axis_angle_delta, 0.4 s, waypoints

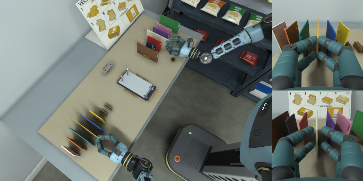R 575 -311 921, 100 -2 -9, -2 -100 -1, 13, tips 19 -14 130, 19 15 131, -19 14 131, -19 -15 131. L 578 329 920, 100 -1 -9, -1 -100 0, 0, tips 19 7 130, 19 -6 130, -19 -7 131, -19 6 131. Base. Camera 386 323 1674, 23 -34 -91, -84 -54 -1

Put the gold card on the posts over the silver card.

right position: 0.0 0.0 0.0; rotation: 0.78 0.63 -0.03 0.1; gripper: 1.3; index: 0.0 0.0 0.0; middle: 0.0 0.1 0.0; ring: 0.0 0.0 0.0
left position: 0.0 0.0 4.3; rotation: -0.30 -0.93 -0.21 0.1; gripper: 0.0; thumb: 0.0 -2.3 -1.4; index: 0.0 3.5 -2.8; middle: 0.0 3.6 -2.8; ring: 0.0 -3.6 -2.8
base: 0.0 0.0 0.0
